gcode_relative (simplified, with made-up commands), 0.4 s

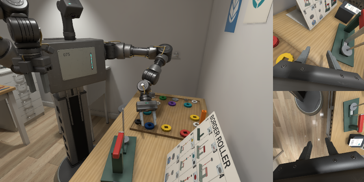R 359 -260 1153, 0 0 -100, 74 67 0, 45. L 557 149 903, 60 -42 -69, -57 -82 0, 56. Camera 992 -359 1377, -66 63 -40, 69 73 1

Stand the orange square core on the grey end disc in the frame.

T1 G91 G1 X0.1 Y0.1 Z0.0
T2 G91 G1 X51.4 Y75.9 Z12.3 A0.3 B0.1 C-7.7 S52.7
